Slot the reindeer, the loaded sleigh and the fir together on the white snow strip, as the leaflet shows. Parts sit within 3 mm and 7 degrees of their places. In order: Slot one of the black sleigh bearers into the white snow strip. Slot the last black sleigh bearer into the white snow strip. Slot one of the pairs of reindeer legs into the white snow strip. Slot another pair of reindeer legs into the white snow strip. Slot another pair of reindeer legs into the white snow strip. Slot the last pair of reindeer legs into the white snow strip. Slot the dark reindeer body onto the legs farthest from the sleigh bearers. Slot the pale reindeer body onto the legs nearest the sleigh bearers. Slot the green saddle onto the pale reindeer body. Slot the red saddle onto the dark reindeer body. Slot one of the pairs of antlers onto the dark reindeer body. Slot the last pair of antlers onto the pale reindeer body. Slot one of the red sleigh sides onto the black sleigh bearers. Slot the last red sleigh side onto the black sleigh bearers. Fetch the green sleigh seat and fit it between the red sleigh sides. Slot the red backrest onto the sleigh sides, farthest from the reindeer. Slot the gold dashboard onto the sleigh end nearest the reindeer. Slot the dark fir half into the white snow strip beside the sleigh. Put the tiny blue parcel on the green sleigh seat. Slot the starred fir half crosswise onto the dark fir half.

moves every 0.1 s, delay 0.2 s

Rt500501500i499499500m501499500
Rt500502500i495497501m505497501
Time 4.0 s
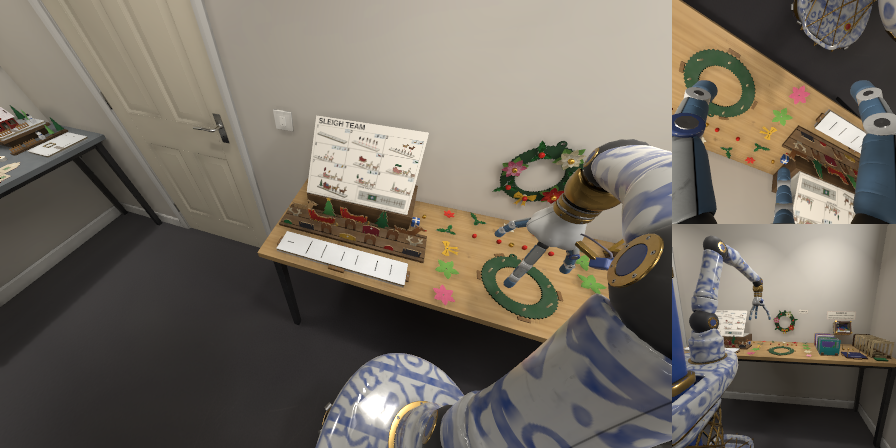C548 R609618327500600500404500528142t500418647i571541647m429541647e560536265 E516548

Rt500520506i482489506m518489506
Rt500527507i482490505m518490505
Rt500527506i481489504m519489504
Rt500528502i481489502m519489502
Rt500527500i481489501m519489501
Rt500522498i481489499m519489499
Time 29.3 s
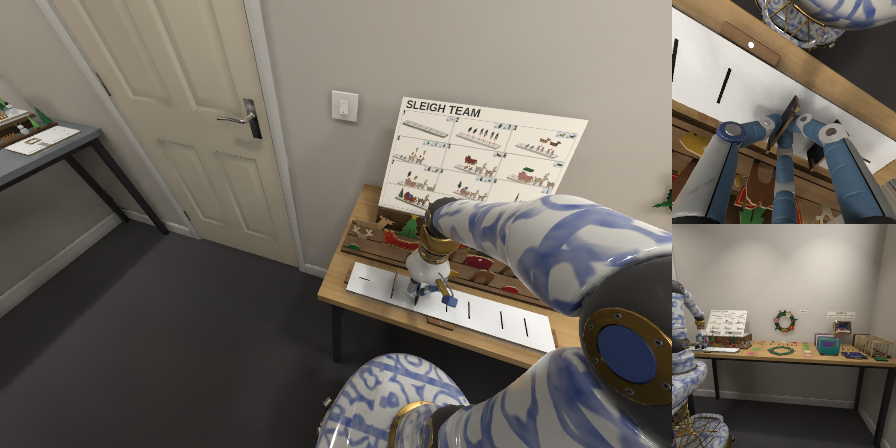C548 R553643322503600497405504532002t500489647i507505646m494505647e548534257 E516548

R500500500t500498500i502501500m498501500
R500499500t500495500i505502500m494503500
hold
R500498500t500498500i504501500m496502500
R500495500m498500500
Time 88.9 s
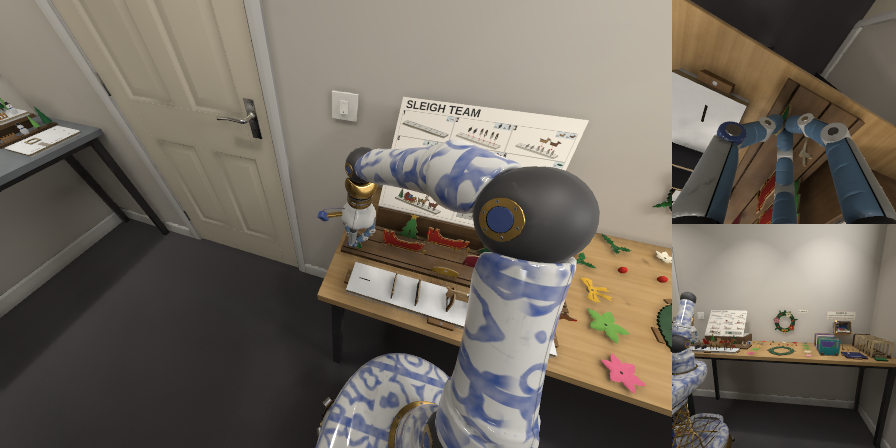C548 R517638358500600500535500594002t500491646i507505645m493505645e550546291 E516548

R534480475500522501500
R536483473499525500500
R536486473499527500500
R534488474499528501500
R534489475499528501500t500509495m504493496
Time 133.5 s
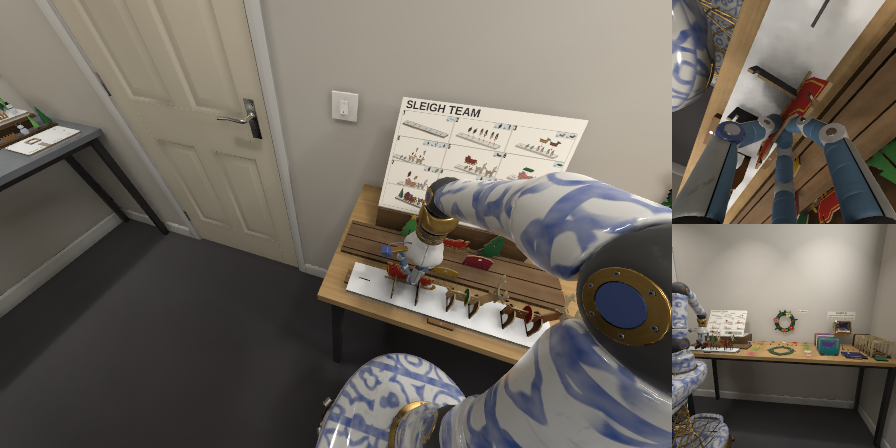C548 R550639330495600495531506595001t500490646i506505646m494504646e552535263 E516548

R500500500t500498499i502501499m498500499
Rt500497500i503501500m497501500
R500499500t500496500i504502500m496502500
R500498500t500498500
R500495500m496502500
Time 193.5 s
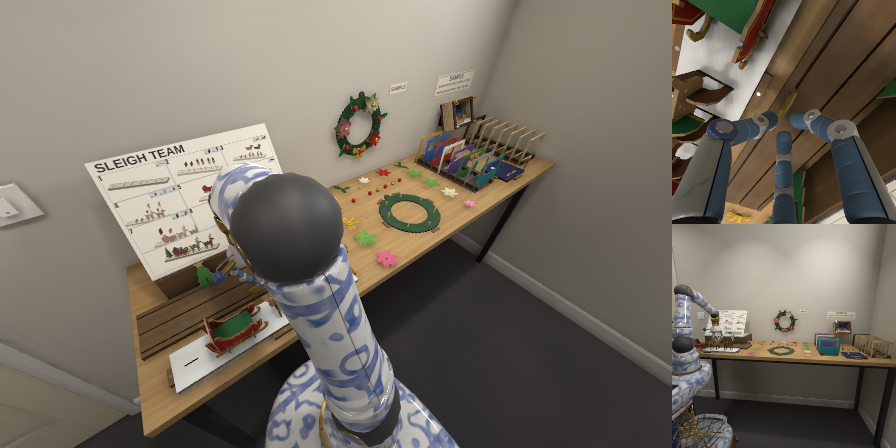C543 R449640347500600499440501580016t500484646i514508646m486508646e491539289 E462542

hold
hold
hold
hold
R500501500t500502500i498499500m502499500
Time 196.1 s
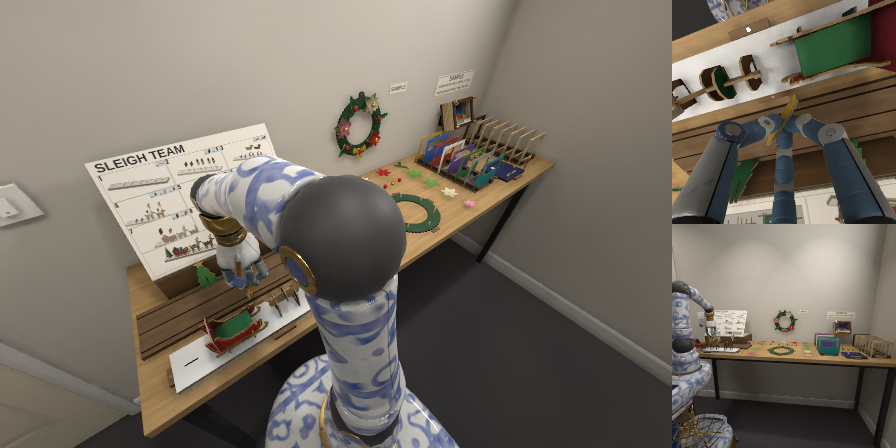C543 R451627336502600500401502513001t500490647i506504646m494504646e504536282 E462542

R502495480499471499500
R501497479499471499500
R502501479500474499500
R501505482500479499500
R501508488499487499500
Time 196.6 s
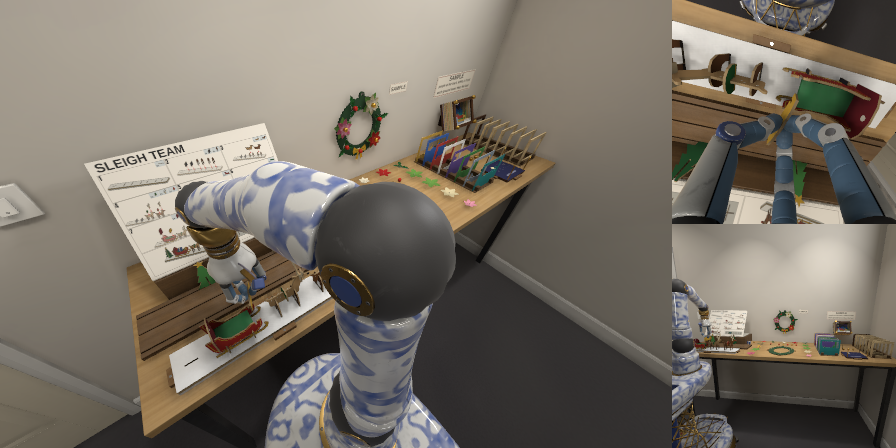C543 R452624326503600501408503461001t500490647i506504646m494504646e511535279 E462542

R500508495499494500500m509494494
R500505499500498500500
hold
hold
hold
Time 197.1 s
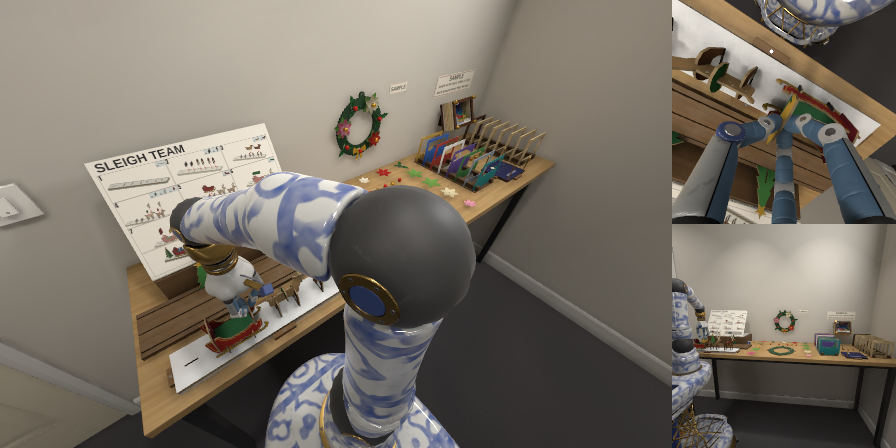C543 R452627320504600501419504442001t500490647i506504646m494504646e513535278 E462542

R500502500499499498500
R500505500499498496500
R499506500499499497500
R500506500
R500506500
R500507500
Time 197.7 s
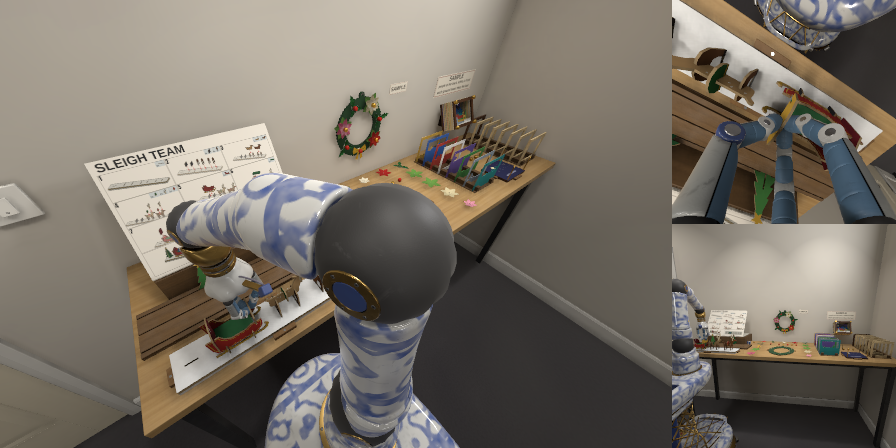C543 R452629320507600500420506440001t500490647i506504646m494504646e510535279 E462542

R500507500
R500507500
R500509500
R500510500
hold
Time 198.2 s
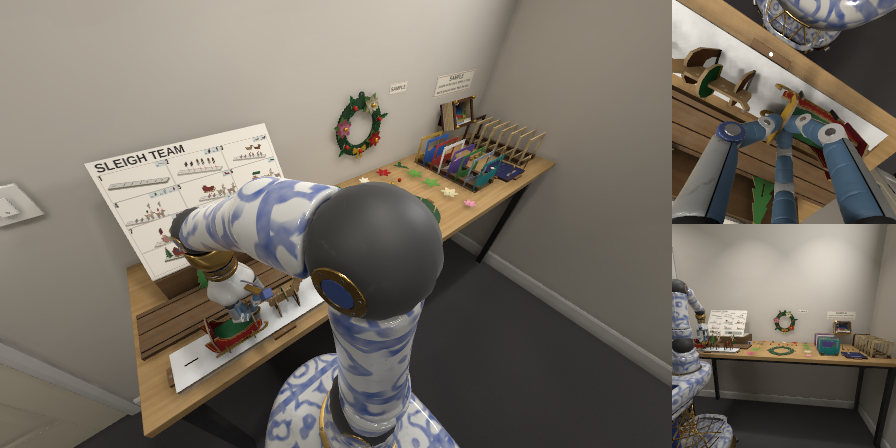C543 R452633320507600500420506441001t500490647i506504646m494504646e508536279 E462542

R500502500
hold
hold
Rt499508496i491494494m507495496
R500501500t500503499i496497498m503498499
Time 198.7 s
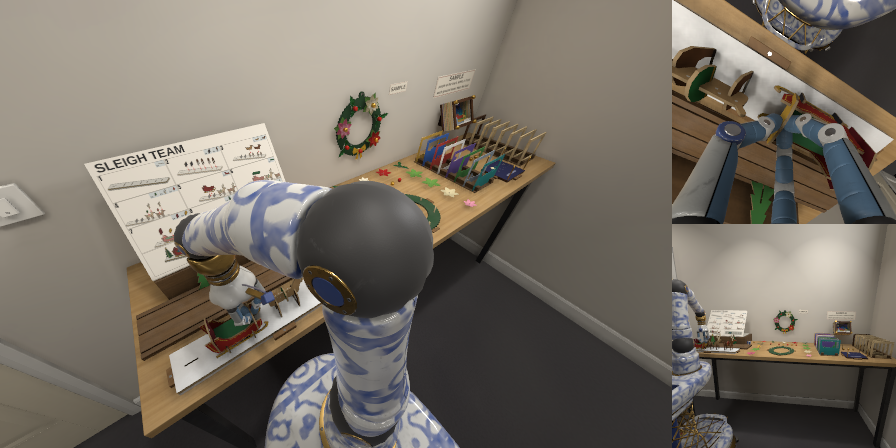C543 R452636320507600500420506441001t500490647i506504646m494504646e507536279 E462542

Rt500499500i501500500m499500500
R500500500t500499500i501501500m499501500
Rt500498500i502501500m499501500
Rt500498500i502501500m498501500
R500499500t500496500i505502500m496502500
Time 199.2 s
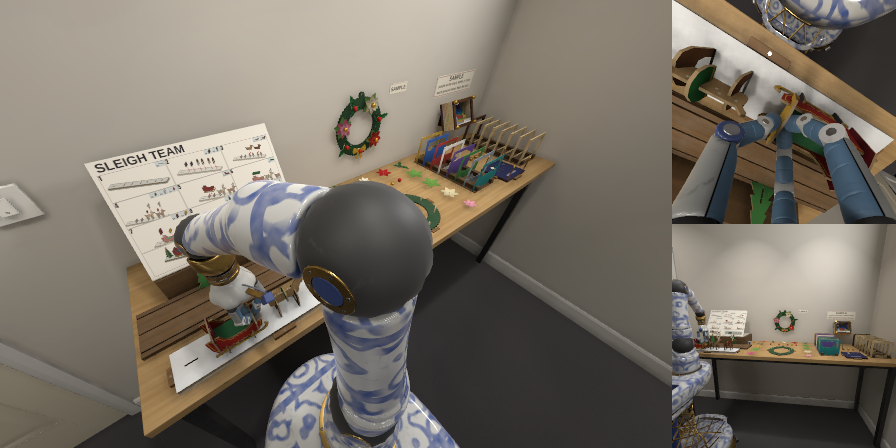C543 R452636320507600500420506441004t500488647i507505646m493505647e507536280 E462542

R500498501i505502500m495502499
R500494501i505502500m495502500
R501489500
R501480500500501500500
R500472504500503500500i501500501
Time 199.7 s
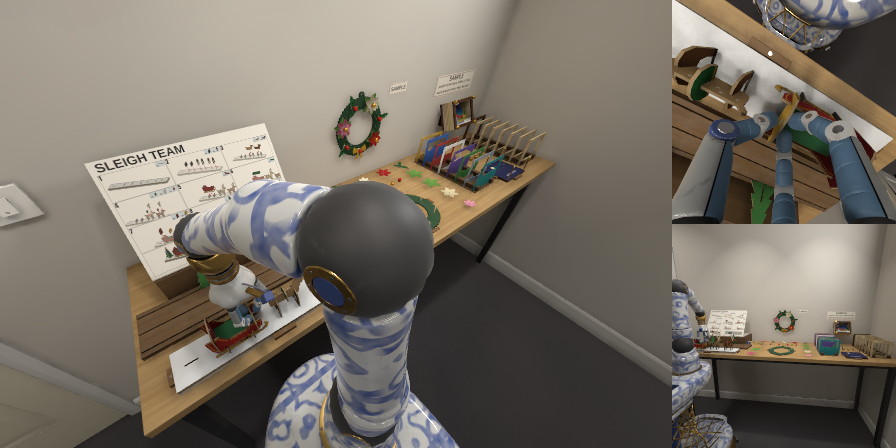C543 R452635320507600500420506441013t500484647i512507646m488507646e508536279 E462542

R501472517500511500500
R503477530501519500500
R504484539501525501500
R504490540501527501500
R504494540501529501500
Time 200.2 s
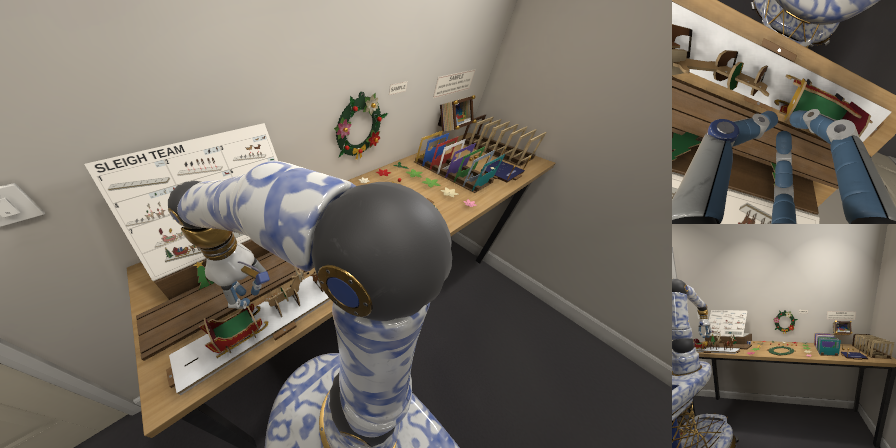C543 R453622327507600500412506453016t500484647i514508647m486508646e510535279 E462542

R503496538501529501500
R504497536502529501500
R504498536502529501500
R503499536502529501500e479506513
R503500535501529501500
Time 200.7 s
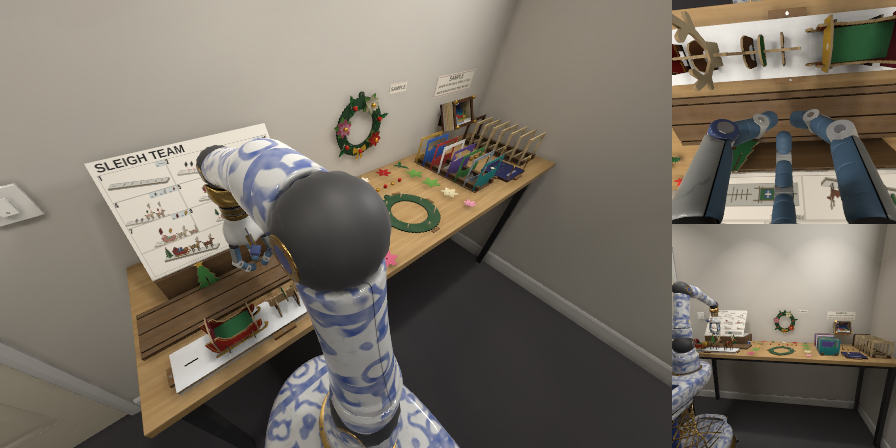C543 R455619347505600498400505503016t500484647i514508647m486508646e500537286 E462542

R503501536502529501500
R504502538502529502500
R504504539502528502500
R503506539501526501500
R503510537501523501500
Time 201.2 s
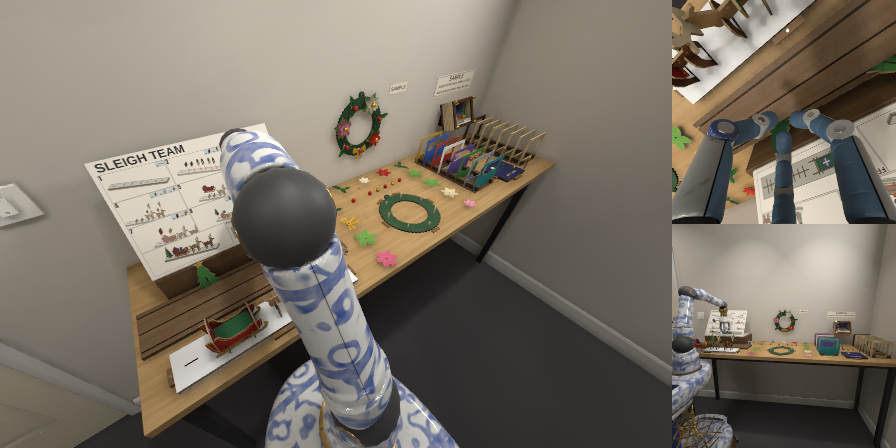C543 R456619366502600498416502554016t500484647i514508647m486508646e489541295 E462542

R503515533501519501500
R502520520502511501500
R501523507
R500519500501501500500
R500513500
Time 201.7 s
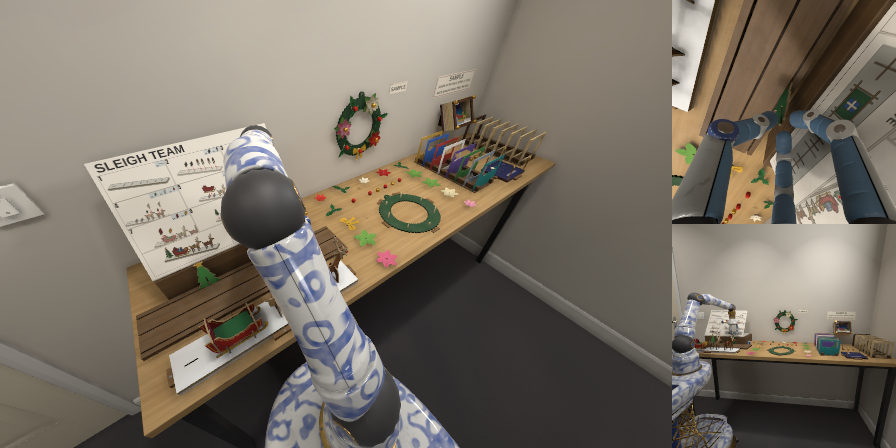C543 R458625383500600499441501581016t500484647i514508647m486508646e480549307 E462542

R500506500
R500502499
R500500499
hold
hold
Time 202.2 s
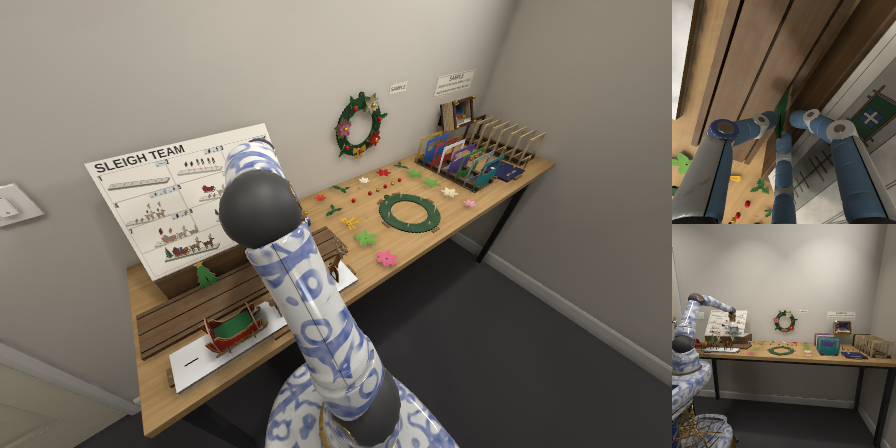C543 R458632384500600500442500582016t500484647i514508647m486508646e479550307 E462542

hold
R501501501t500506500i495497500m504498501
R502501501
R501501501t500506500i495497500m505497500
Rt500506499i494497499m506497499
Rt500501499i499499499m506496499
Rm506496499
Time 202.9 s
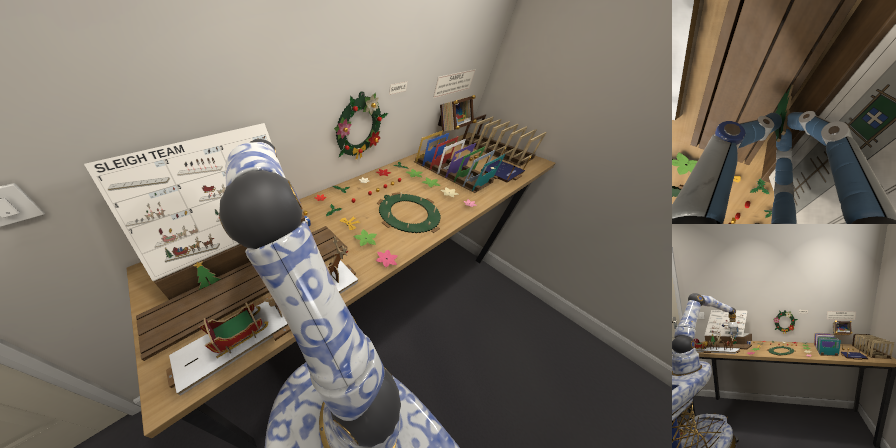C543 R458632384500600500442500581007t500489647i510506647m489506647e479550308 E462542

Rt500504498i496497498m503497498
R500499500t500509497i491494496m505496496
R500495500t500512494i488492493m508494493
R500490499m509493493
R497483496499500500500
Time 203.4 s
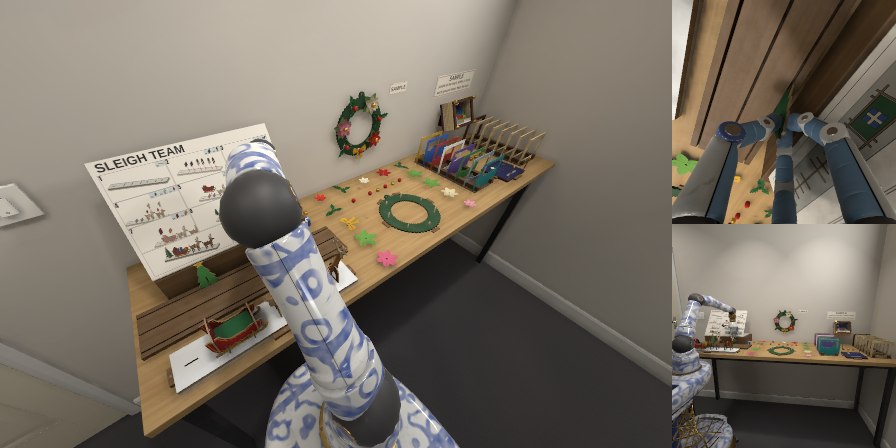C543 R458632384500600500442500581002t500490647i508505647m493505647e479550308 E462542

R493479491498500499500t500510495
R483483480497500498500i491492494
R474489469495500496500
R466493459492500494500e485502487
R462496453490500493500e481505488
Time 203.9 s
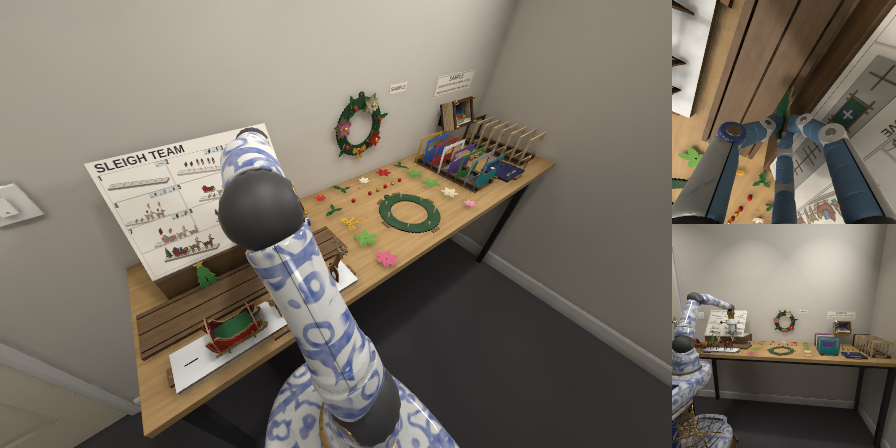C543 R455624379501600498442502581001t500491647i506505646m494505646e480548305 E462542

R460499450489500493500e480508491
R462500450488500492500e479511494
R462502450487500492500e477513496
R463503449487500492500i492491494m508492494
R464504448487500492500
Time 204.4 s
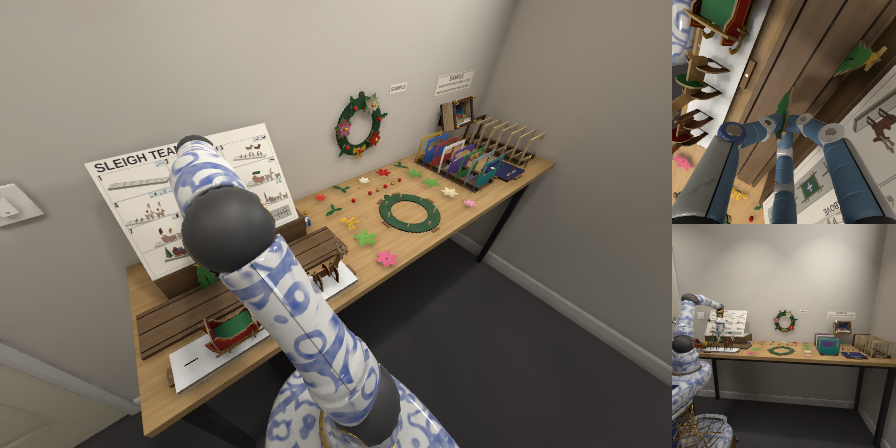C543 R436622355513597482443523579001t500491647i507505646m494505646e471551299 E462542

R466505448487500492500
R470507450488500493500
R475508453490501494500
R482509458492501495500
R489509463494500496500i492491494m507492495
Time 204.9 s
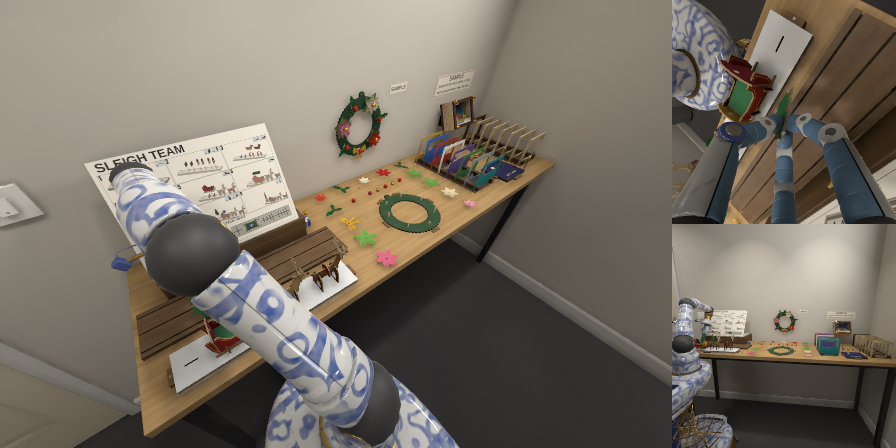C543 R418624328527588462448547572001t500490647i507504646m494504646e460558296 E462542

R497509472495500498500
R504508480497500499500
R505508489
R503507495499500500500
R501504499
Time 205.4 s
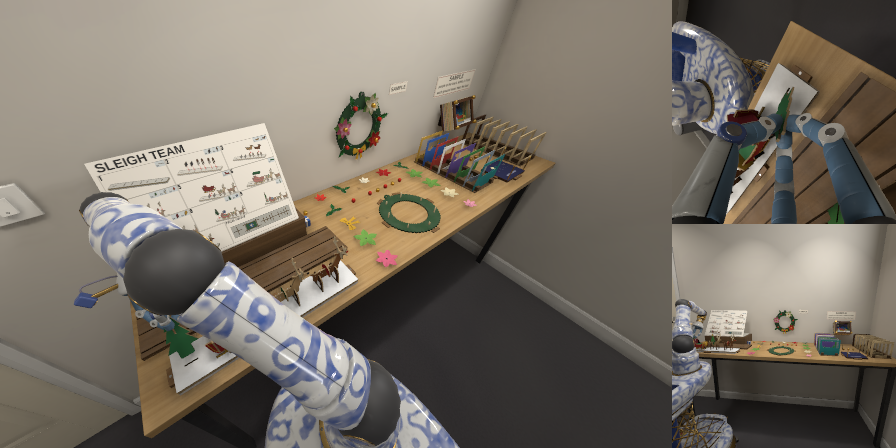C543 R414629310533582453452557567001t500490647i507504646m494504646e457559292 E462542

hold
hold
R500502500500500501500
R500504499499500502500
R501504499
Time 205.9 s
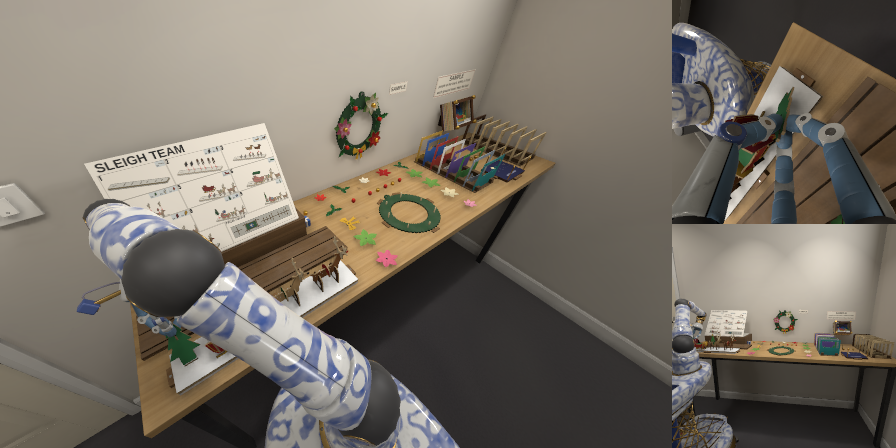C543 R415631309533582453452558566001t500490647i507504646m494504646e457559291 E462542

R501503500
R500502501t500511494i493490494m506493495
R499501501502500501500e499499495
R502498498506500504500
R505495493511500508500t500510495i489494493m510494494
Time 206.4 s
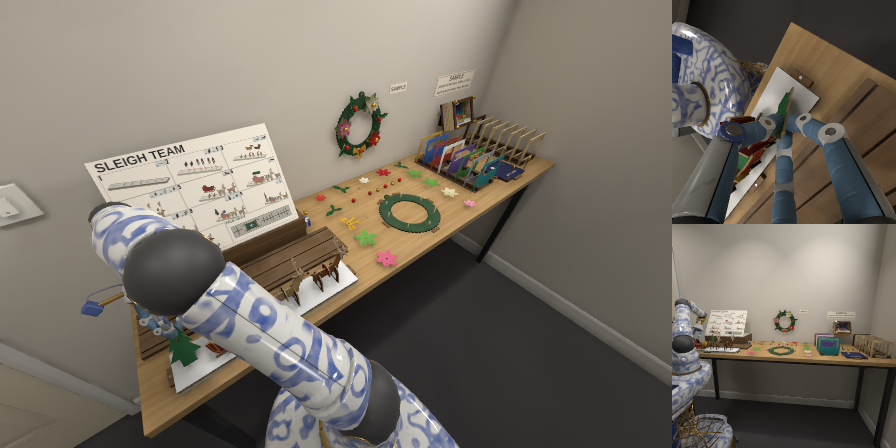C543 R415632309531582452451557566001t500490647i507504646m494504646e457559291 E462542

R507493491513500510500
R508493490514500510500
R508495489514500510500
R508495488514500510500
R508496489514500510500
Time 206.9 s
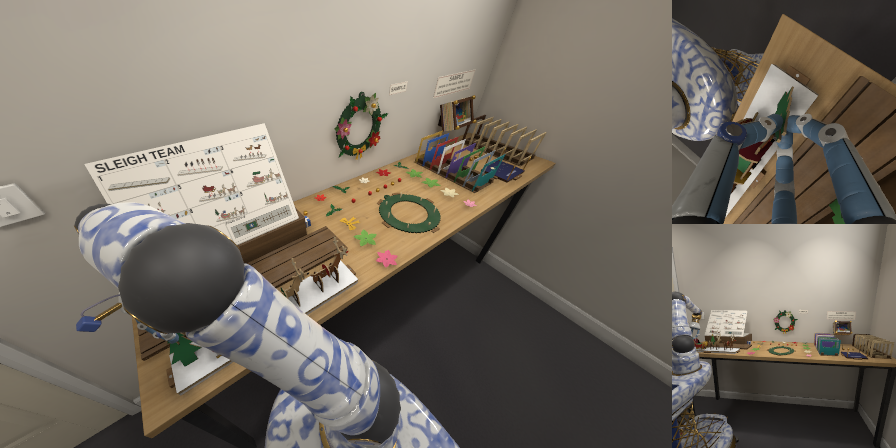C543 R417631306518594470444535575001t500491647i506505646m494505646e468549282 E462542

R508498489514500509500
R509500488514500509500i490492493m510493493
R508502489513500508500
R505501492508500506500
hold
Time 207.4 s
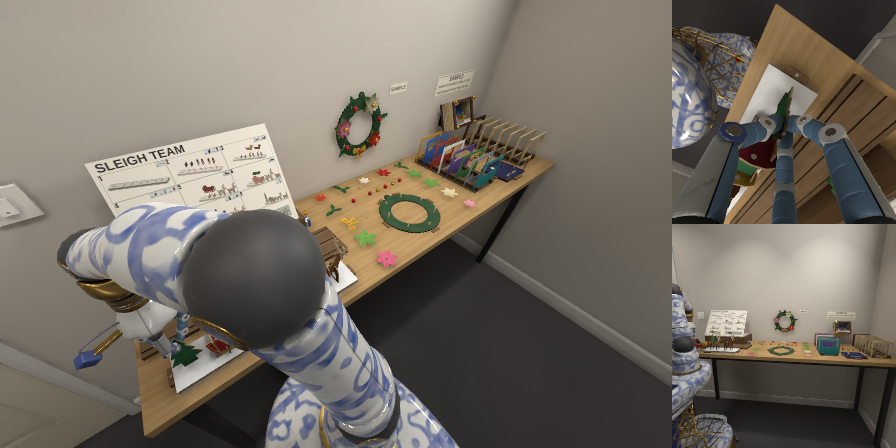C543 R421630300501600494441506580001t500491647i506505646m494505646e488539276 E462542

R500500500
hold
Rt500508496i493494495m507494495
R500502500t500503499i497498499m502498499
R500504500t500499500i501500500m499500500
Rt500499500i501500500m499501500
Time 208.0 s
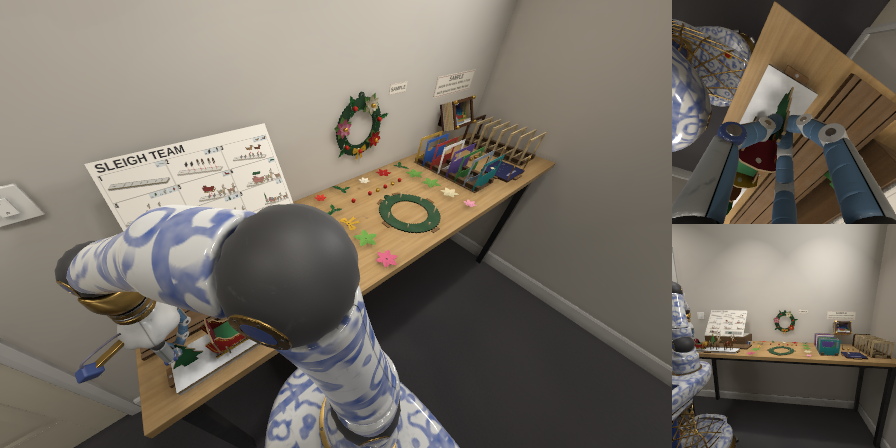C543 R422631299498600499441500581001t500490647i506505646m494505646e494538275 E462542

R500500500t500498499i502501499m499501499
Rt500498500i502501500m498501500
R500499500t500494500i506503500m495502500
Rt500489500i511505501m489505501
R500498500t500486499i514507500m485507500
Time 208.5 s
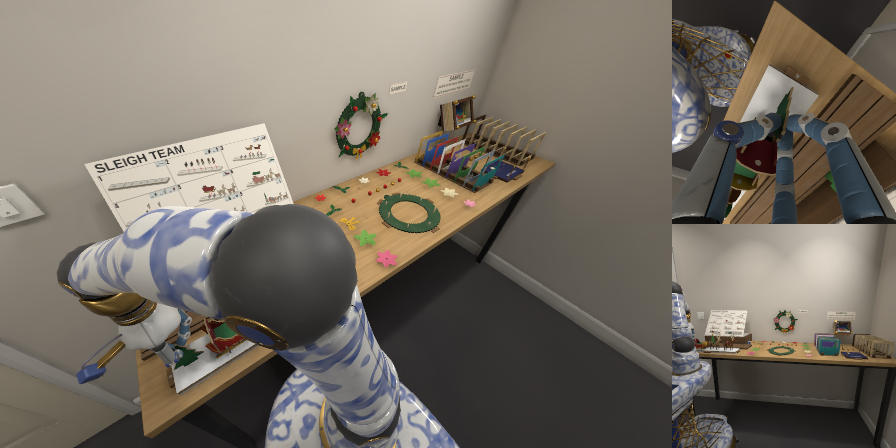C543 R422631299498600499441500581006t500488647i508506646m492506646e494538275 E462542

R500494500t500485499i515508500m484508500
R500489500t500490500m489506500
R501480500
R503473501
R518472505
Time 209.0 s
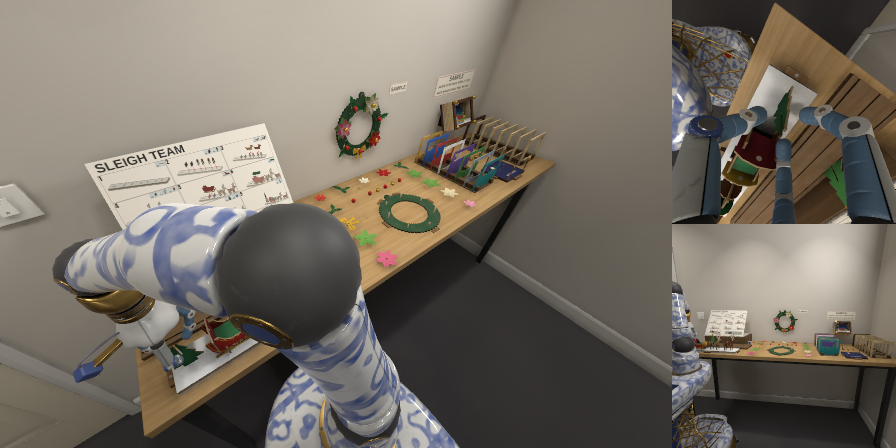C543 R422629299498600499441500581043t500470646i525515646m475514646e495537275 E462542

R535476511
R545482525
R545486539
R542490549
R541493554
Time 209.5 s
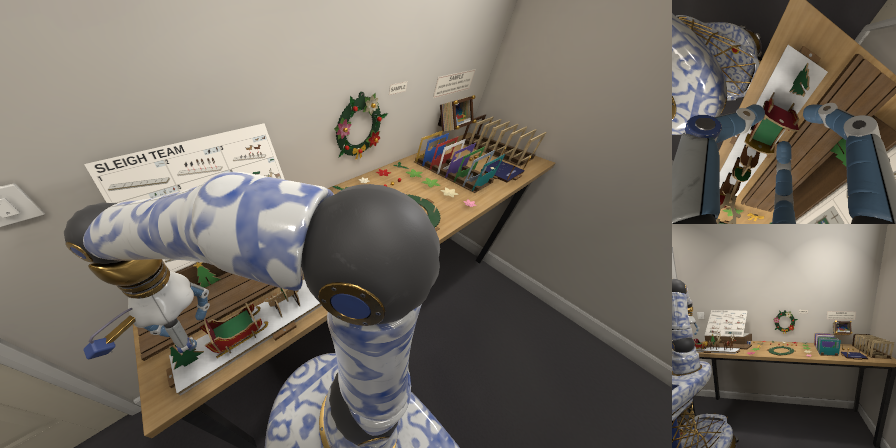C543 R434617304497600498441500580047t500468647i527516646m473516646e510535279 E462542

R538496556e506501505
R535498558e496501505
R532500558501496500500
R530501558501491501500
R528502557502484502500
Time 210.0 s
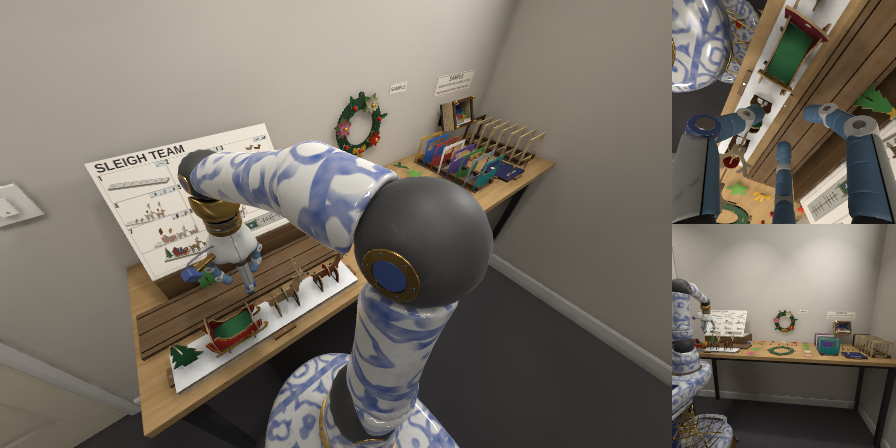C543 R454613331497600497441500580047t500468647i527516646m473516646e517536281 E462542

R525503554502479503500
R523504551503475504500
R520505548503474504500
R519506546502473504500
R517507546502472504500
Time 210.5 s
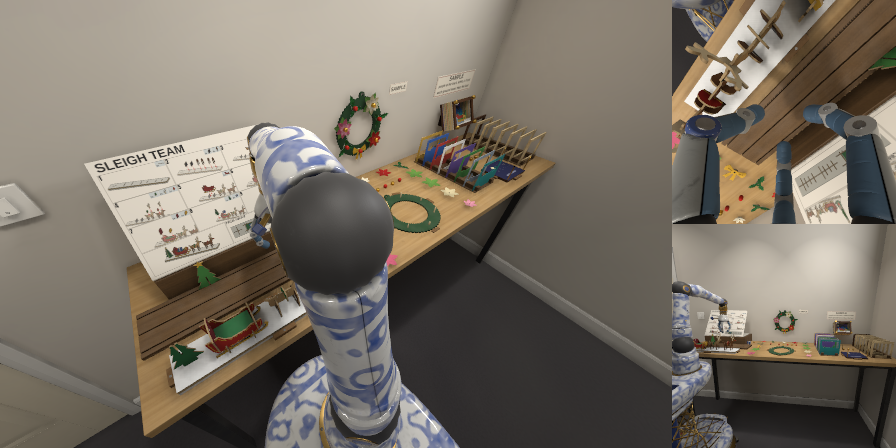C543 R468614359493600497420495559047t500468647i527516646m473516646e500537285 E462542

R515507544502472505500
R514508543502472505500
R513510543502472505500
R512511543502473505500
R510512544502473505500
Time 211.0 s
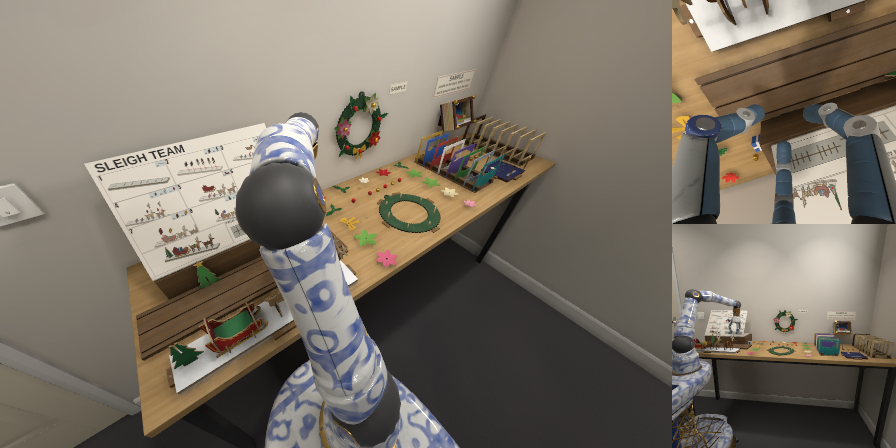C543 R476617383486599494402487513047t500468647i527516646m473516646e487546305 E462542

R508515545502473505500
R504519544502474505500
R501521542502476504500
R496524536502480504500
R492525529502484503500
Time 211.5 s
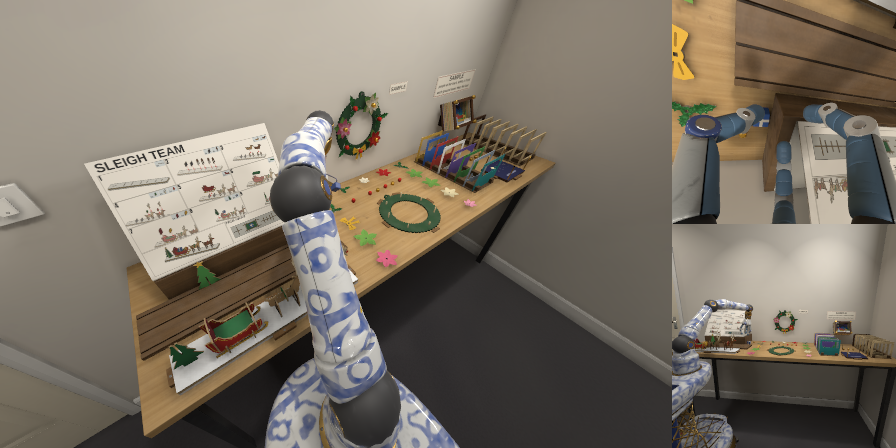C543 R481624405482598488408479465047t500468647i527516646m473516646e489562331 E462542

R489523520502488503500
R488520513501492502500
R493515506501496501500
R498511502
hold
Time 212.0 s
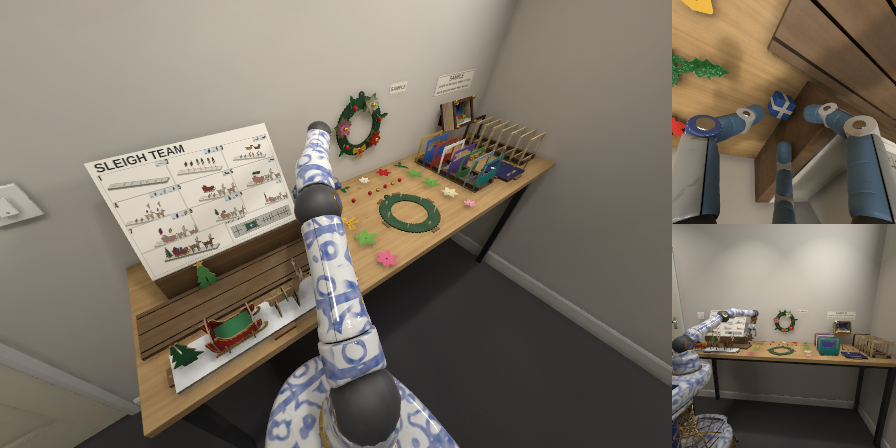C543 R477636419481597485423476442047t500468647i527516646m473516646e493581347 E462542

R499501500
hold
hold
R500502500
R500506500
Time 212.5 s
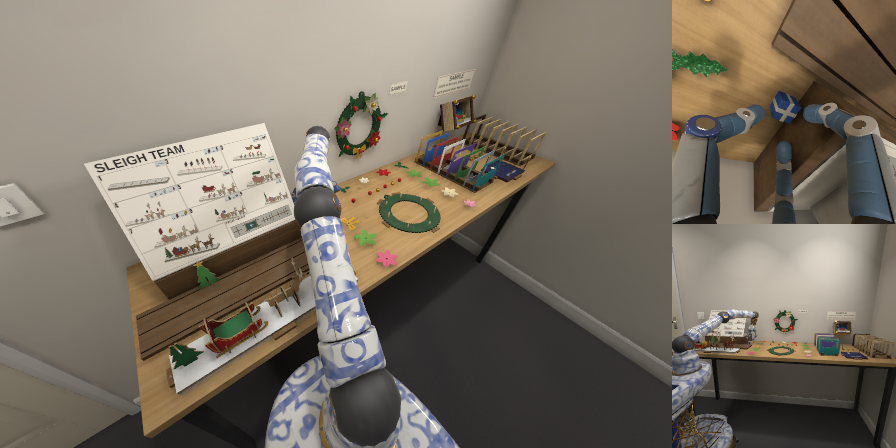C543 R476639419481597485423476441047t500468647i527516646m473516646e492581347 E462542

R500512500e494502499
R500516500
R500518499
R501516499
R500512500
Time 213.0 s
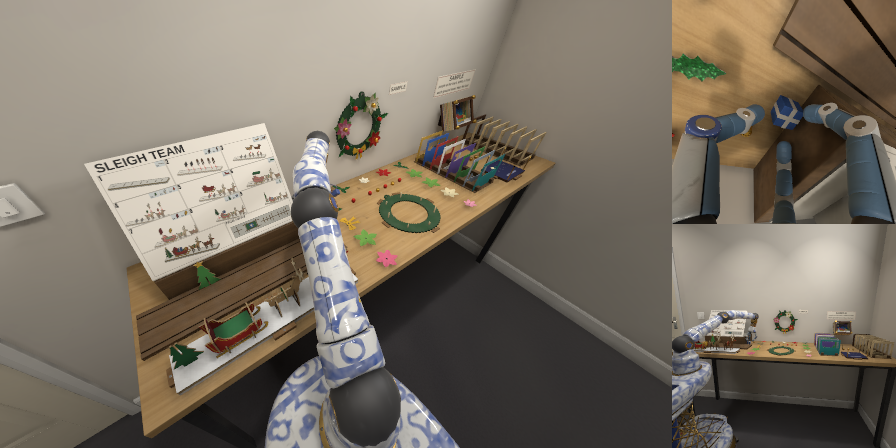C543 R476644419481597485423476441047t500468647i527516646m473516646e491582347 E462542

R500508500
R500504500
hold
hold
hold
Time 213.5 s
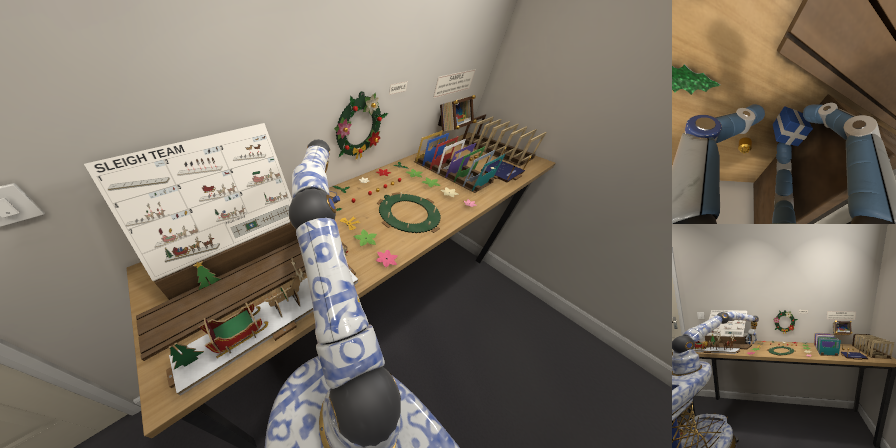C543 R476649419481597485423476441047t500468647i527516646m473516646e489583347 E462542

Rt500505500i496497500m504498500
Ri492495500
Rt500505500i496498500m504498500
Rt500505500i496498500m504498500
Rt500505500i497498500m504498500
Rm504498500
